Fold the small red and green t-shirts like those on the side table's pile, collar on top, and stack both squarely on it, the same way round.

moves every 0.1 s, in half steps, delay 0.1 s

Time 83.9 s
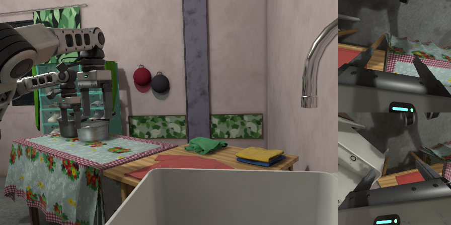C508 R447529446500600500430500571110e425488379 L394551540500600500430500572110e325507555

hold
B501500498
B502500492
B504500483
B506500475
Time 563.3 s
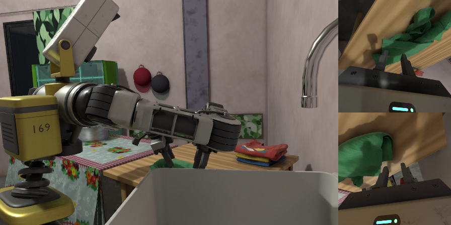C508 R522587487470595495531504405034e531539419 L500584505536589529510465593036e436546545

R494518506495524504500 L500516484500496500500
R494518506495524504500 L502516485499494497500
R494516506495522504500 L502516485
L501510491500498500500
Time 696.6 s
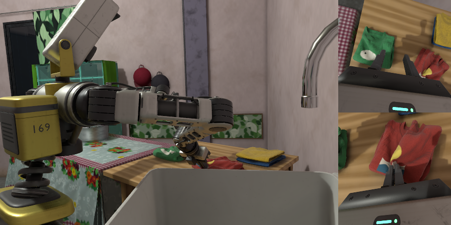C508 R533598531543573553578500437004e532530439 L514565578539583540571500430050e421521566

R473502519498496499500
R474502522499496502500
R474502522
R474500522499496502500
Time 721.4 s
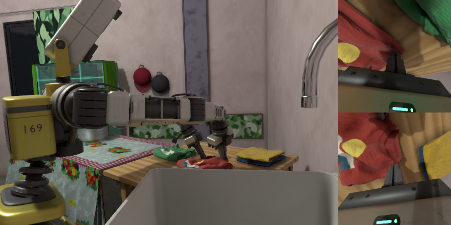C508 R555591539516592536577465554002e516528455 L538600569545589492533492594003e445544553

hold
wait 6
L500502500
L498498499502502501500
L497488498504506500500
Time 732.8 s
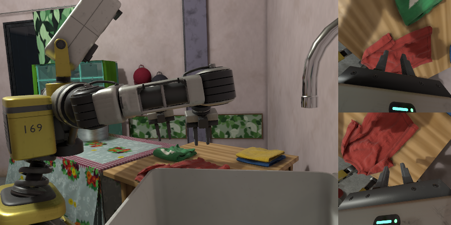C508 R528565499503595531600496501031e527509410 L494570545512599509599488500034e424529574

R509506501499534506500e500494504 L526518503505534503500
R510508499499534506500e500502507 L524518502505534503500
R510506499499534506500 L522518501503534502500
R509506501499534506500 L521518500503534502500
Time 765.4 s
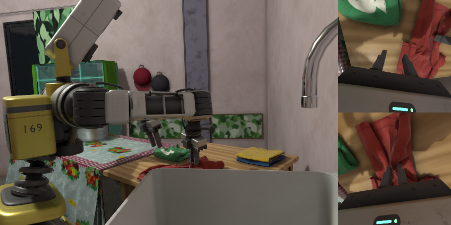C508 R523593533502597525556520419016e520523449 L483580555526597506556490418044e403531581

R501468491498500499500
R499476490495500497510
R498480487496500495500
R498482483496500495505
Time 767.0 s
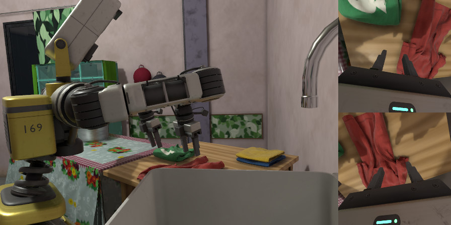C508 R519577508515598513556503417060e525508432 L483580555526597506556490418044e403531581

R493498468
hold
R500500500
hold
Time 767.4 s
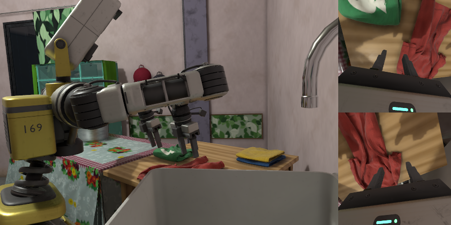C508 R517576501516598511556500417060e526507427 L483580555525597506556490418044e403531581

R500502500500500500494
R500512504499500502500 L497498505499500497500
R498522511496500502488e498504515 L495496509498500496497
R499526513495500504500 L493496512497500498500
R500526512497500505495 L496496511497500498500
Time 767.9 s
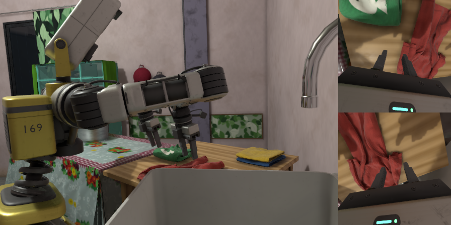C508 R517579503515598510556500417048e526509430 L483579556527596505556488418041e401531581

R499526509497500505500 L496496511497500498500
R499526509498500503494 L495498513497500498497
R499526509498500503500 L495498513497500498500
R500524507497500505494 L496496511497500498500
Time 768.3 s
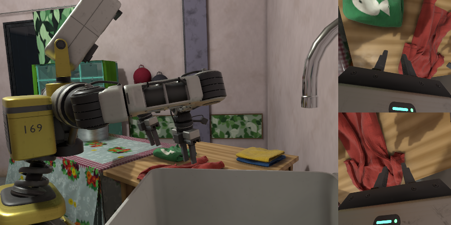C508 R517584505512599508556500417037e525511432 L482579559528596502556486418038e398530581

R500524504497500505500 L496496511497500498500
R501522503498500503500 L495496513496500495497
R502522501 L493496512
R500522500 L493496512497500498500
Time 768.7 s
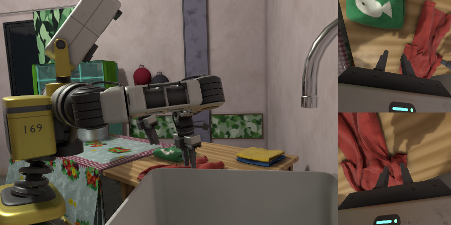C508 R517590506508599506556500417031e525515435 L481578561530595500555482419035e395530582

R500522500 L496496511497500498500
R502522501 L496496511497500498497
R501520503 L494496510497500498500
R500520500 L496496511495500497500
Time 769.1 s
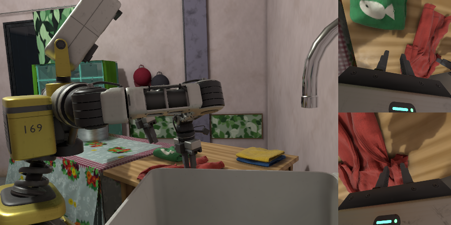C508 R517594506508599506556500417031e525517435 L480577564532595497555479419032e392530582

R500520500 L495496513
R500518500 L496496511497500498500
R500510500 L496498507
hold
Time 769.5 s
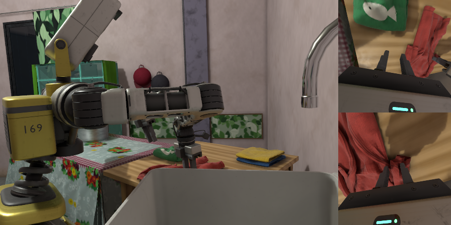C508 R517599506508599506556500417031e525520436 L479576566534594494554476420032e389529582

L500500500
hold
hold
R500504500
R500506500
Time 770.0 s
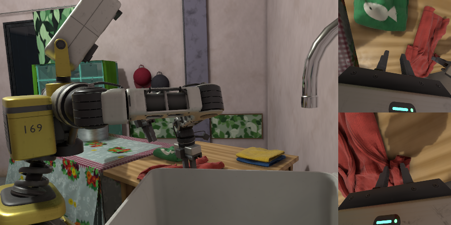C508 R517599506508599506556500417031e525520436 L478576567534594494554475420032e389529582

R501506498
R501502498500500500494
R501500498
R501500498500500500495
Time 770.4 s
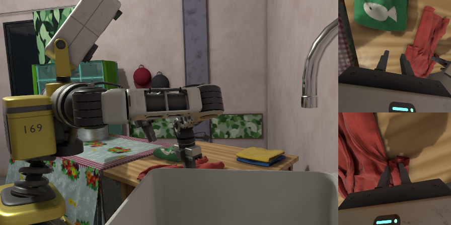C508 R517600506508599506556500417025e525520436 L478576567534594494554475420032e389529582

R502500497
R502500497500500500495
R504500498
R502500497500500500497
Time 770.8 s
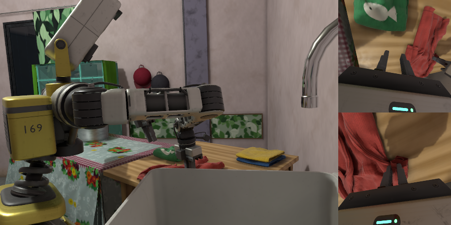C508 R517600505508599506556500417015e525520435 L478576567534594494554475420032e389529582

R501500498500500500493
R500500500500500500494
hold
hold
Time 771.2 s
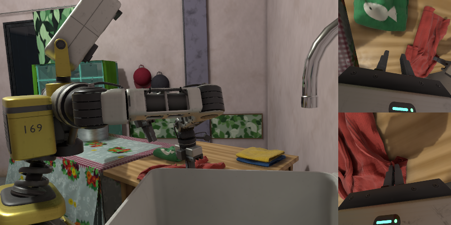C508 R518600505508599506556500417004e525520435 L478576567534594494554475420032e389529582

hold
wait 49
R498486499
R496472500
R494466503
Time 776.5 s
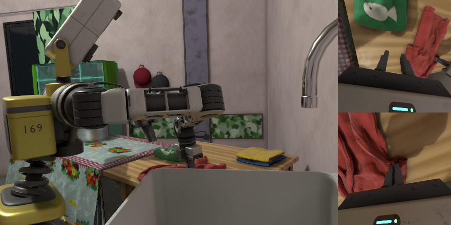C508 R518598505508599506556500417004e525520435 L478576567534594494554475420032e389529582

R492468507
R490470506
R488472505
R487474506
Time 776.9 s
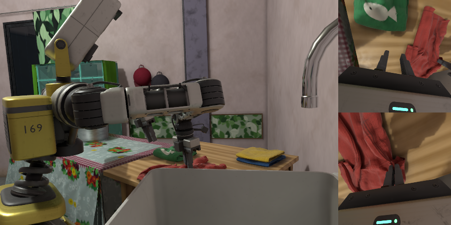C508 R516591506508599506556500417004e525516435 L478576567534594494554475420032e389529582

R486478508e496482511
R485480510501500503500
R484480512502500504500
R480480514505500503500
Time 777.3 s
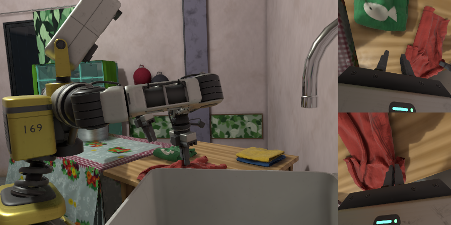C508 R512586508507600506556501417004e525513436 L478576567534594494554475420032e389529582

R477482517505500503500
R473484519505500503500
R472484521
R472484521503500502500
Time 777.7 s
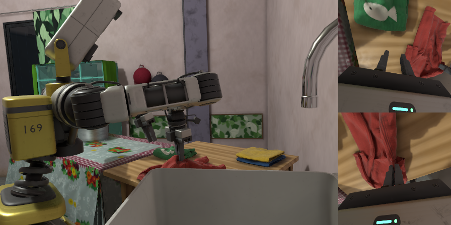C508 R507582511505599510556505417004e524512438 L478576567534594494554475420032e389529582

R472488521504500505500
R475492520504500505500
R476496518505500503500
R476500518507500504500
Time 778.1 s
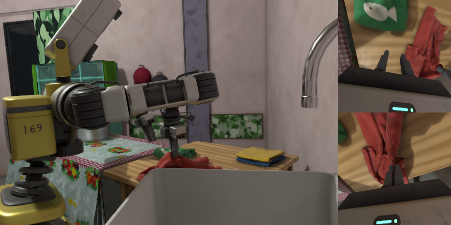C508 R502580516503599513556509418004e523511442 L478576567534594494554475420032e389529582

R478502518507500504500
R479504516506500506500
R479506516508500507500
R479508516509500505500
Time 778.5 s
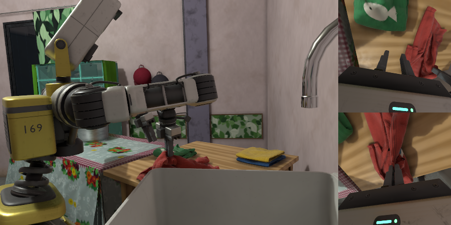C508 R497581520500598518555515418004e522513444 L478576567534594494554475420032e389529582

R479510516509500505500
R481514517509500505500
R482516515506500506500
R483518513506500506500
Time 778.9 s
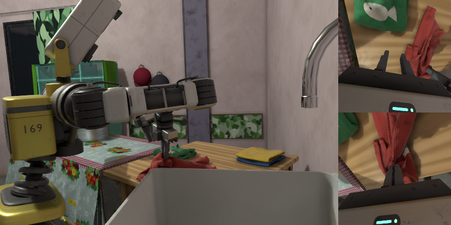C508 R492583523496597524555522419004e522515445 L478576567534594494554475420032e389529582

R482520515509500505500
R482524515509500505500
R483524513507500504500
R491516508
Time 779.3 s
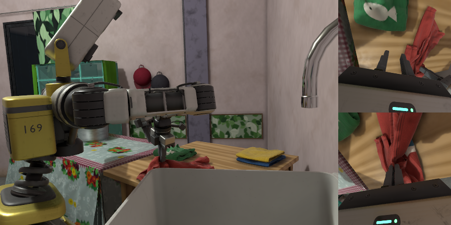C508 R489588526492595529554528421004e521519446 L478576567534594494554475420032e389529582

hold
hold
hold
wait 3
R511488493497500498500 L507498500
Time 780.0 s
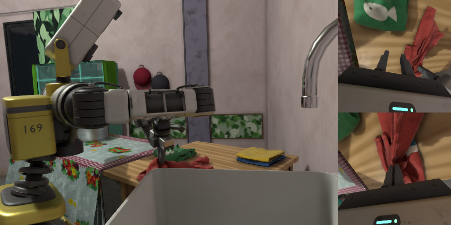C508 R488589527492595530554529421004e521521446 L478576567534594494554475420032e389529582

R520476486493500496500 L514496499503498499500
R523472483491500495500 L518494497
R523476483491500495500 L516496496503500499500
R526480483492500493500 L515496497
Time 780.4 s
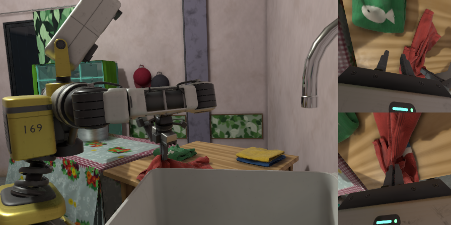C508 R492584524495597525555524420004e522518445 L481575566534594496555476420032e391530582

R526482483491500492500 L517496498503500499500
R526484483490500494500 L517496498
R526488483491500495500e500480496 L515496497503500499500
R526492483492500493500 L516496496e516492500
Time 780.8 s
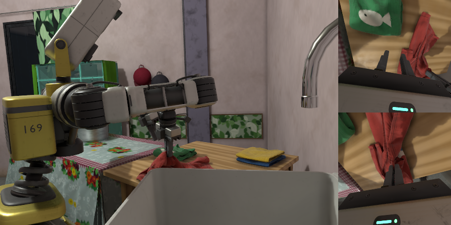C508 R497581520499598518555516418004e522514444 L485574566535594497555477419032e395530582

R524494482491500492500 L517494498503498499500
R525500480491500495500 L517494498
R527502481493500496500 L517496498503500499500
R530504480493500496500 L518496497
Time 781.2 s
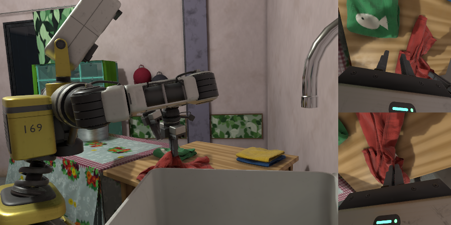C508 R503580516503599512556508418004e522511442 L488573565535594499555479420032e399529582

R528506479494500494500 L516496496503500499500
R528510479494500494500 L515496497
R528510479493500496500 L517494498503500499500
R528512479493500496500 L517496498503500499500
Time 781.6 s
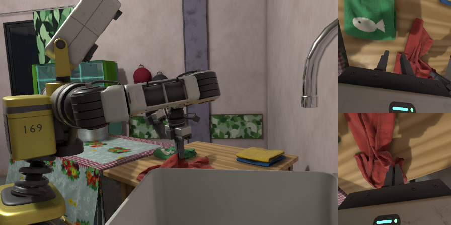C508 R510582511507599507556502417004e524511439 L493572564535593501555480419032e403528581

R525514480493500496500 L515496497503500499500
R524512482493500496500 L515496497503500499500
R522512482494500494500 L517494498
R522514482494500494500 L517494498503498499500
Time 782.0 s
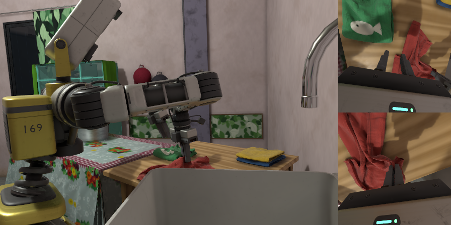C508 R515584507510599503556497417004e524511438 L496571564536593503555481419032e406528580

R521514484493500496500 L517494498
R520516486493500496500 L517496498503500499500
R517518487492500493500 L516496496
R514520487492500493500 L515496497503500499500
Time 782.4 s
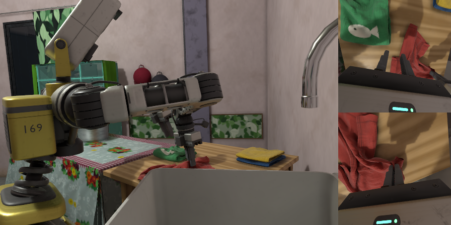C508 R519588504513599498556490418004e524512437 L499570563536593504555482419032e410528580

R516520488493500496500 L517496498
R517522487493500496500 L518496497503500499500
R514522487493500496500 L517494498504500500500
R510524490494500494500 L515494497
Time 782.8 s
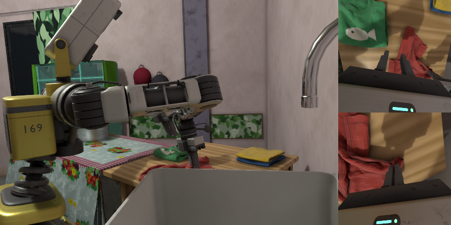C508 R522592501517598492556484419004e524514438 L503569563536593506555484418032e413527579

R510524490496500495500 L515496497
R506514494497500498500 L510498499
R503504499
hold
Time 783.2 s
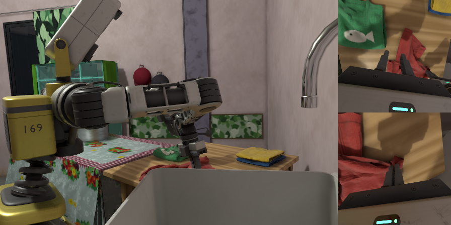C508 R524596500519598489555480419004e524516439 L506569562536593507555485418032e417527578

hold
R500500500503500502500 L515500486495486501500
R500498500505500503500 L530502471487472502500
R501498498507500504500 L539502465484468504500
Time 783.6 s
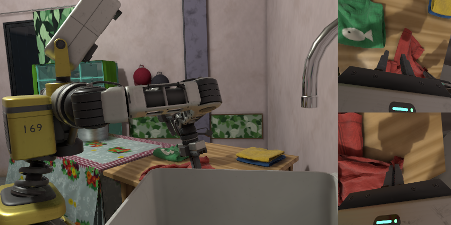C508 R524596500519598491555482419004e524516439 L508569561535593507561483423032e418527577

R498498499507500504500 L535504467482468503500
R500498500506500506500 L535504467483468502500
R500498500506500506500 L532508468483468502503
R500500500507500504500 L533508471484468504500
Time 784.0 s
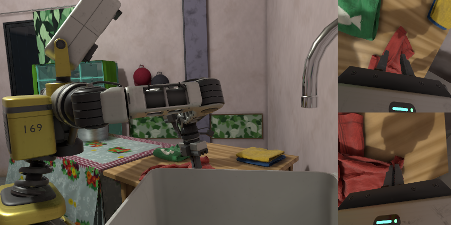C508 R524596500515599495556488418004e525516436 L516569553532595503578475443032e428528572

R498500499507500504500 L532508472484468504500
R498498499507500504500 L531508474483468502500
R500498500506500506500 L528510475483470502500
R500498500506500506500 L528512475483470502500
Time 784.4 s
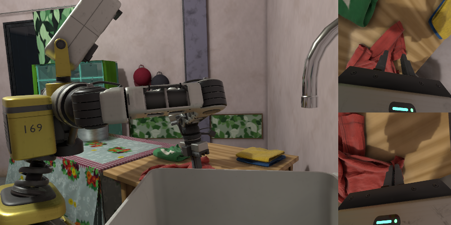C508 R524595499512599501556494418004e526517432 L522571547529596498590472467035e436529566

R500500500507500504500 L528514475483468502500
R500500500509500505500 L526514476482468503500
R500498500507500504500 L524512479484468504503
R501498498506500506500 L523514481485470503500
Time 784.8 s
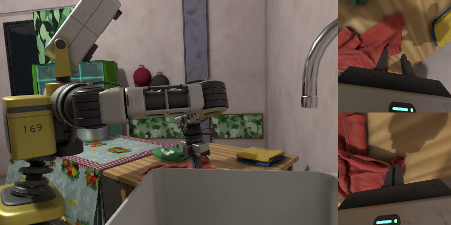C508 R524595499508599506556500417004e527517429 L528574542528596492596472493035e442531561

R498500499506500506500 L523516481483470502500e517502482
R500500500507500504500 L522516482483468502500
R500500500507500504500 L521516484485468503500
R500500500507500504500 L521518484484468504500
